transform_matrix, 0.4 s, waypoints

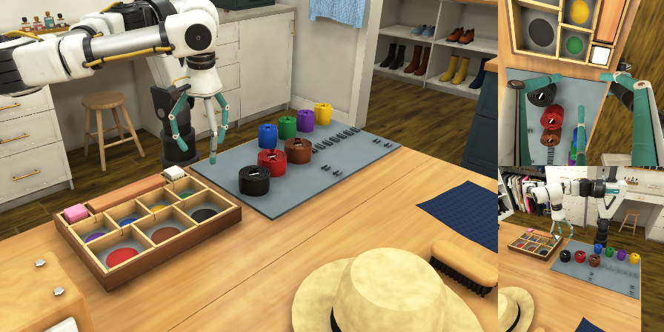R 386 -326 101, -6 6 -100, -81 57 9, 86, tips 0 -50 199, 42 25 199, -43 25 199. Base. Camera 937 -999 543, -47 73 -49, 84 54 -1
matrix: -0.576 -0.815 -0.062 0.386 -0.817 0.573 0.061 -0.326 -0.014 0.086 -0.996 0.101; gripper: 0.086; thumb: 0.000 -0.050 0.199; index: 0.042 0.025 0.199; middle: -0.043 0.025 0.199
base: 0.000 0.000 0.000

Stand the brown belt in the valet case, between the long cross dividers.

matrix: -0.729 -0.680 -0.078 0.441 -0.684 0.722 0.102 -0.231 -0.013 0.127 -0.992 0.101; index: 0.043 0.025 0.199
